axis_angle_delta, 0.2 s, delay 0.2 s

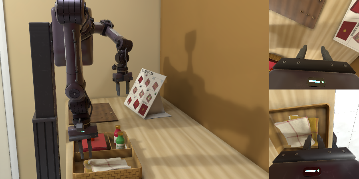R 63 -416 76, 9 -1 -100, -100 3 -9, 20. L 324 190 187, 1 0 -100, 95 32 1, 50. Base. Camera 5 -1583 573, 21 96 -20, 98 -22 -1

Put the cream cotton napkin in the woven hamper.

right position: 3.6 0.6 4.8; rotation: 0.06 0.83 -0.56 6.0; gripper: 7.2
left position: 0.0 0.0 0.0
base: 0.0 0.0 0.0
